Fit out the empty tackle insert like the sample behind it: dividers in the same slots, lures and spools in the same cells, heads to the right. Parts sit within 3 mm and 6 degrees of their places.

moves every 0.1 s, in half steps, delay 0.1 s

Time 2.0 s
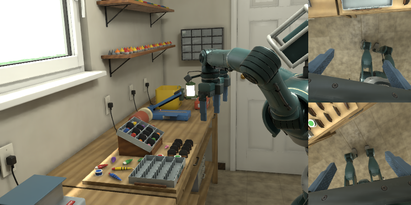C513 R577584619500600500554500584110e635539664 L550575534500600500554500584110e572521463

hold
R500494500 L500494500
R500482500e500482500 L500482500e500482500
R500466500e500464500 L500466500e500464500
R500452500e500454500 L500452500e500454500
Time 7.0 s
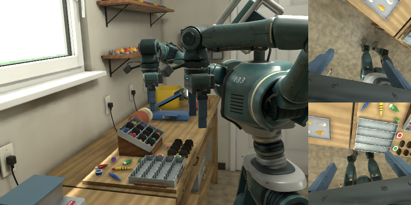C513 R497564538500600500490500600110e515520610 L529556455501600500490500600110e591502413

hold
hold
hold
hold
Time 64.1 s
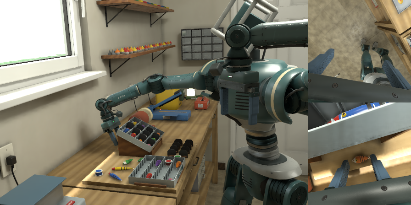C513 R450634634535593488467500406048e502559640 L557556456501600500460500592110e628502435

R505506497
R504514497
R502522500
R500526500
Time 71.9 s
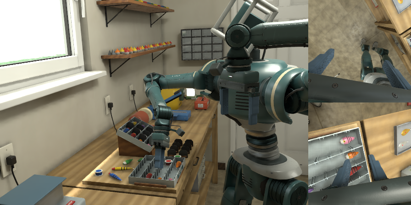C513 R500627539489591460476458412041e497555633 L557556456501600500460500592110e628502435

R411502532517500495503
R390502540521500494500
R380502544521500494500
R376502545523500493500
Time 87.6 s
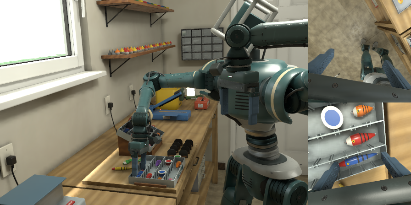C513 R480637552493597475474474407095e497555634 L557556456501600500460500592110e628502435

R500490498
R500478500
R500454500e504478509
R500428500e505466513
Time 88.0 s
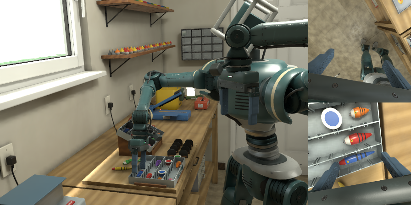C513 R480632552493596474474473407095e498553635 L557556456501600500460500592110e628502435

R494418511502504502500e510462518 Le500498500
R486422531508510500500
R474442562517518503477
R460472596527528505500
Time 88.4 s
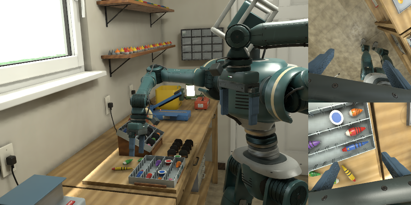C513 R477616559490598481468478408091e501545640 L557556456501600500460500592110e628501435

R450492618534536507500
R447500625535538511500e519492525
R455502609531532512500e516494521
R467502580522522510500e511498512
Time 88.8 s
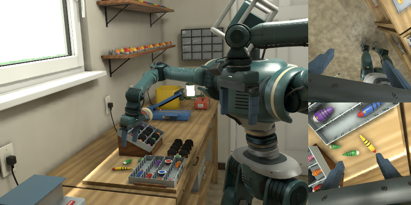C513 R467615584482598508446497416072e506544646 L557556456501600500460500592110e628501435

R481512547513514505500
R492530520507506503500
R497546505
R500554498
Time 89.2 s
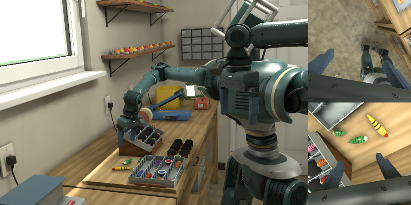C513 R464620590480597515441500419072e506546647 L557556456501600500460500592110e628502435

R500558498
R500558500
R500548500
R500532500
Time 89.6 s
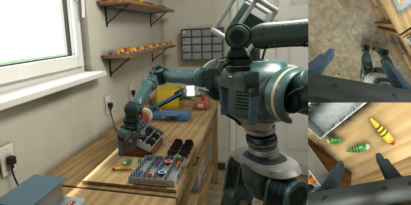C513 R464632590480597515441500419072e504550644 L557556456501600500460500592110e628502435

R500516500
hold
hold
hold
R502510500
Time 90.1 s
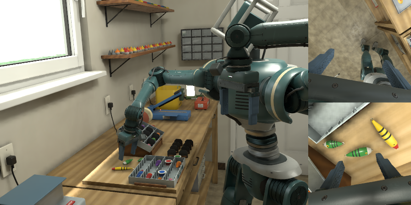C513 R464634590480597515441500419072e504550644 L557556456501600500460500592110e628502435

R502520500
R500528500e491504487
R500530500
R500522498
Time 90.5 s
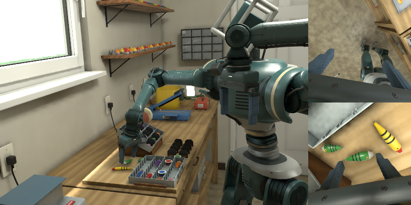C513 R464640590480597515441500419072e502551642 L557556456501600500460500592110e628502435

R500512500502502500500
R500504500
R500502500500500500460
R500500500500500500460
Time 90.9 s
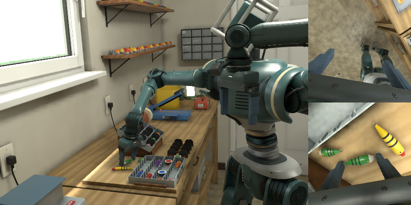C513 R464641590480597516441501420069e502552641 L557556456501600500460500592110e628502435

R500500500500500500460
R500500500500500500460
R500496500500500500490
R502484500500500500490
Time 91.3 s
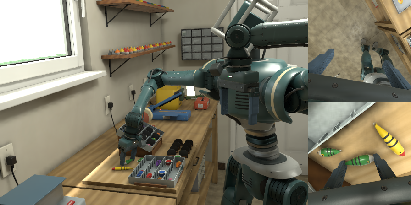C513 R464641590480597516440501420061e502552641 L557556456501600500460500592110e628502435

R502470500500496500490
R505454495500486500500
R512446487500472500500
R524462479500450500500
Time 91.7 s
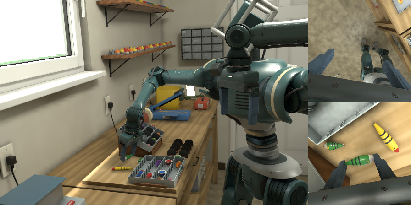C513 R466631588477597512454500411061e504549645 L557556456501600500460500592110e628502435

R533486471500430500500
R538500466500420500500e513494516
R540502464500416500500e511496512
R540500465500418500500e513500516
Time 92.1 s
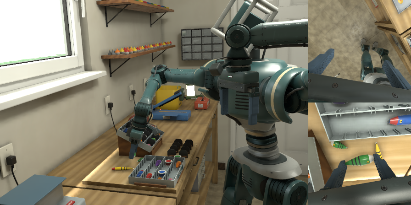C513 R475630580474597497512500401061e507548648 L557556456501600500460500592110e628502435

R542500465500418498500e511498516
R544500465500416498500e508496511
R544500465498416500500e505492503
R544500467500416500500e503498504
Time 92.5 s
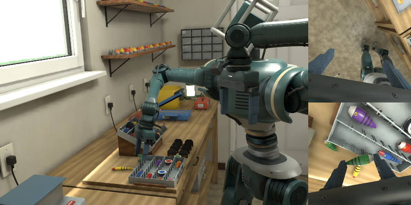C513 R483630574480597484561500421061e508547650 L557556456501600500460500592110e628502435

R546500466500416500500e497496496
R547500468500416500500e495498493
R547500468500416500500e492508491
R545500469500418498500
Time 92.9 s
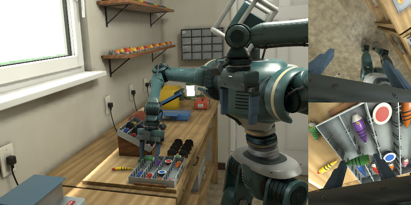C513 R493630567493597475596500472061e508548649 L557556456501600500460500592110e628502435

R545500471500416498500
R547500470500414500500
R547500472500416500500
R545500473500418500500e471490459
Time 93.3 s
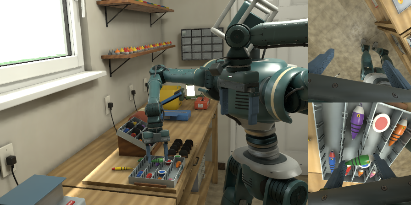C513 R503630561510596475594499534061e503548643 L557556456501600500460500592110e628502435

R544500475498416500500
R544500475498414500500
R544500475500418500500
R540500478500426500500
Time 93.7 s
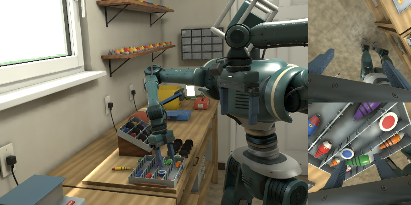C513 R512630555522596485557500582061e497547632 L557556456501600500460500592110e628501435

R533500481500436500500
R520504490500460500500e487498464
R509508494500482500500e492494481
R502510500e497500495
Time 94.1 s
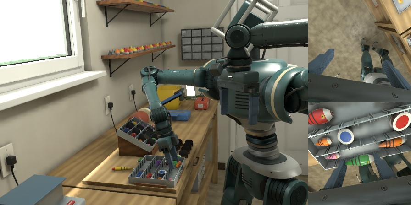C513 R517631553526596493527500596061e493547624 L557556456501600500460500592110e628502435

R500510500
R500508500500500500500
hold
hold
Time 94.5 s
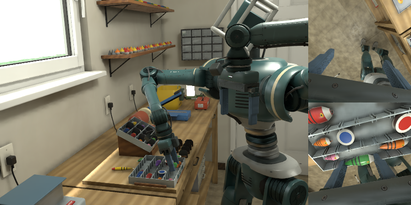C513 R517633553526596493527500596061e493548624 L557556456501600500460500592110e628501435

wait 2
R498502500
R498506500
R500508500
R500510500
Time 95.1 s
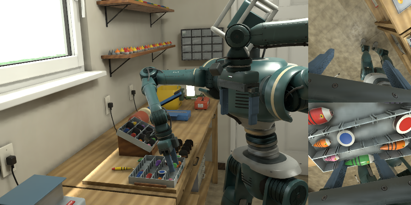C513 R517634553526596493527500596061e493548623 L557556456501600500460500592110e628501435

R500510500
R500510500
R500510498
R500512498
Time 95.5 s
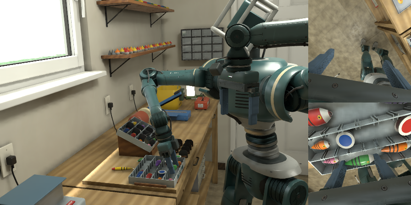C513 R517636552526596493527500596061e493549623 L557556456501600500460500592110e628501435

R500512500
R500510500
R500510500
R500510500
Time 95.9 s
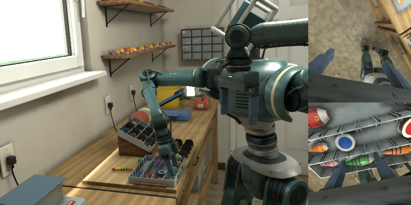C513 R517639552526596493527500596061e493551622 L557556456501600500460500592110e628501435

R500512500
R500510502
R500506502
hold
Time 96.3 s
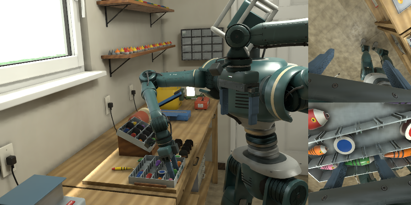C513 R517640553526596493527500596061e493552622 L557556456501600500460500592110e628501435

hold
R500502500500500500510
R500502500500500500507
hold
hold
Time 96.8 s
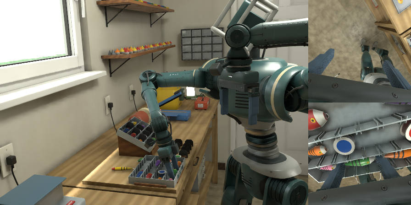C513 R517640553526596493527500596068e493552622 L557556456501600500460500592110e628501435

R500490500
R500476500
R500458500
R500438500
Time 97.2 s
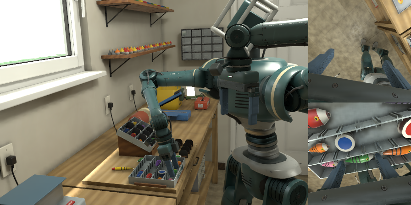C513 R517635553526596493527500596068e493550623 L557556456501600500460500592110e628501435

R488442502500498502500
R469466510501496504500
R438490518499492506460e508484521
R406500531500488510500
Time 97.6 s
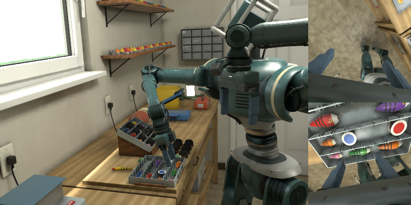C513 R510627555523597493524501597067e495545627 L557556456501600500460500592110e628501435

R385500537501486514500
R377502539503486516500
R373502540504486518500
R375504539504486518500
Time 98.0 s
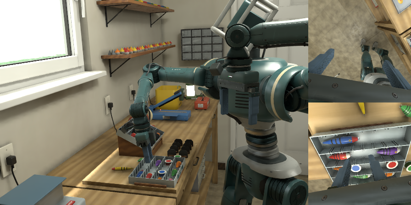C513 R481628564512599497512502599028e496544631 L557556456501600500460500592110e628501435

R379514538503486516500e496502493
R383530538503486516500e490508480
R408536531502488512500
R442530518502492508500
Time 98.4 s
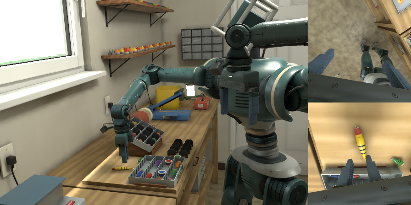C513 R460633571503600499504501600028e495546629 L557556456500600500460500592110e628500435

R471518508501496506500
hold
hold
hold
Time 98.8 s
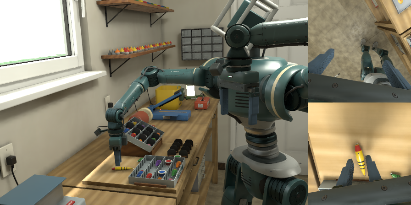C513 R457635572501600499502501600028e495547628 L557556456501600500460500592110e628500435

hold
R500510500
R500520502500502500500
R502526502
R500526500
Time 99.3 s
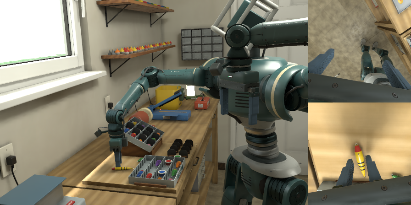C513 R457638572501600499503501600028e494549627 L557556456501600500460500592110e628500435

R500520500
R500512500
hold
R500502500500500500472
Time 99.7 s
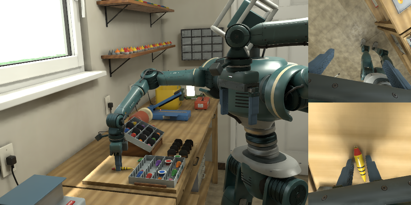C513 R457641572501600499502501600028e494551626 L557556456501600500460500592110e628500435

hold
hold
hold
R500498500
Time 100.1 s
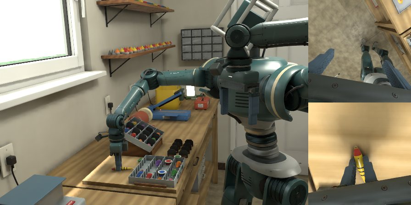C513 R457641572501600499502501600017e494551626 L557556456501600500460500592110e628500435

R500484500
R502468500500502500500
R509454502500512500500
R517448505500526500500
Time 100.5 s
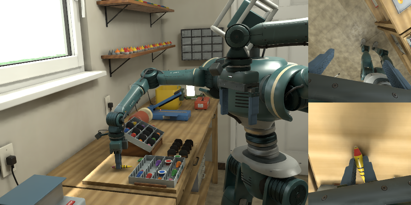C513 R458636572501600499506500600016e495548628 L557556456501600500460500592110e628500435

R528464509500548500500
R539486513500566500500
R546498515500574500500e516490529
R548500515500578498500e516488527
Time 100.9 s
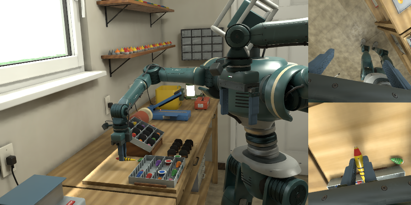C513 R464631574500600499542501591016e498545635 L557556456501600500460500592110e628501435

R548500515500578498500
R546500515500578500500
R546502515500578500500
R546500515500580498500
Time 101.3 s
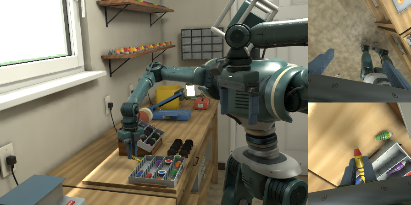C513 R476631578500600499588500547016e502544641 L557556456501600500460500592110e628501435

R546500515500580498500
R546500515502578500500
R542500514502570500500e514498518
R535502511500560500500
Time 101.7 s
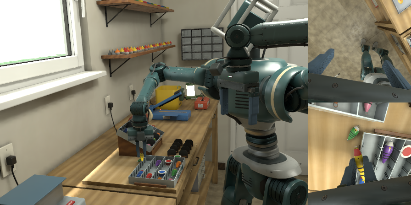C513 R485631581500600500600500492016e506545646 L557556456501600500460500592110e628501435

R524506505500538500500
R511510504500518500500
R502512502
R500512500500502500500
